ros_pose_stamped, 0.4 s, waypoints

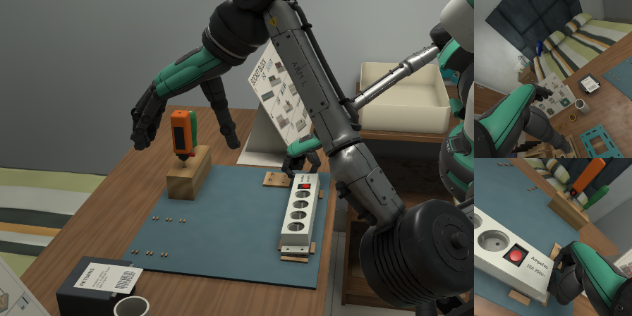R 415 -373 32, 1 0 -100, 100 0 1, 0, tips 18 35 106, 19 54 108, 7 44 67, -10 42 60, -22 40 55. L 496 299 462, 0 -1 -100, -100 0 0, 96, tips 15 12 123, 21 -106 124, 4 -106 125, -13 -107 122, -28 -104 102. Base. Camera 287 948 775, 20 -87 -45, -98 -20 -3
right_pose: {position: {x: 0.4151, y: -0.3733, z: 0.0323}, orientation: {x: 0.707, y: 0.707, z: 0.002, w: 0.003}}
right_gripper: {position: 0.0000}
right_thumb: {thumb_x: 0.0182, thumb_y: 0.0352, thumb_z: 0.1062}
right_index: {index_x: 0.0189, index_y: 0.0538, index_z: 0.1077}
right_middle: {middle_x: 0.0067, middle_y: 0.0437, middle_z: 0.0675}
right_ring: {ring_x: -0.0103, ring_y: 0.0417, ring_z: 0.0602}
right_little: {little_x: -0.0217, little_y: 0.0400, little_z: 0.0546}
left_pose: {position: {x: 0.4965, y: 0.2988, z: 0.4619}, orientation: {x: 0.707, y: -0.707, z: 0.003, w: 0.000}}
left_gripper: {position: 0.0960}
left_thumb: {thumb_x: 0.0151, thumb_y: 0.0120, thumb_z: 0.1231}
left_index: {index_x: 0.0211, index_y: -0.1057, index_z: 0.1242}
left_middle: {middle_x: 0.0040, middle_y: -0.1062, middle_z: 0.1253}
left_ring: {ring_x: -0.0125, ring_y: -0.1069, ring_z: 0.1216}
left_little: {little_x: -0.0281, little_y: -0.1044, little_z: 0.1022}
base: {forward: 0.0000, left: 0.0000, turn_left: 0.000}

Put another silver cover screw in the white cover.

right_pose: {position: {x: 0.4122, y: -0.3730, z: 0.0333}, orientation: {x: 0.707, y: 0.707, z: 0.004, w: 0.000}}
right_thumb: {thumb_x: 0.0185, thumb_y: 0.0393, thumb_z: 0.1045}
right_index: {index_x: 0.0193, index_y: 0.0506, index_z: 0.1058}
right_middle: {middle_x: 0.0067, middle_y: 0.0437, middle_z: 0.0671}
right_ring: {ring_x: -0.0096, ring_y: 0.0410, ring_z: 0.0602}
right_little: {little_x: -0.0215, little_y: 0.0400, little_z: 0.0542}
left_pose: {position: {x: 0.4963, y: 0.2988, z: 0.4621}, orientation: {x: 0.708, y: -0.707, z: 0.000, w: 0.000}}
base: {forward: -0.0003, left: 0.0001, turn_left: -0.001}
